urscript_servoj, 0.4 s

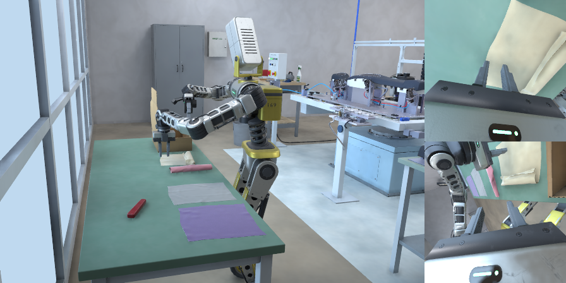R joints 40 72 -39 127 -61 60 -139, 336 -134 212, 1 82 -58, -1 -58 -82, 50. L joints 62 11 -71 78 61 -96 -21, 471 16 37, 0 0 -100, -99 -14 0, 27. Torso joints 453. Base. Camera 424 1893 580, -10 -96 -25, -99 10 2
servoj([0.6956, 1.2572, -0.6889, 2.2188, -1.0624, 1.0396, -2.4320]) # right
rq_move(139) # right
servoj([1.0888, 0.1862, -1.2392, 1.3532, 1.0597, -1.6738, -0.3668]) # left
rq_move(192) # left
set_torso([0.453])
set_base([0.000, 0.000, 0.0000])

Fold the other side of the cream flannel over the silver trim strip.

servoj([0.6958, 1.2570, -0.6892, 2.2188, -1.0626, 1.0398, -2.4312]) # right
servoj([1.0839, 0.1415, -1.2642, 1.2852, 1.0479, -1.6354, -0.4549]) # left
set_base([0.000, 0.000, 0.0002])
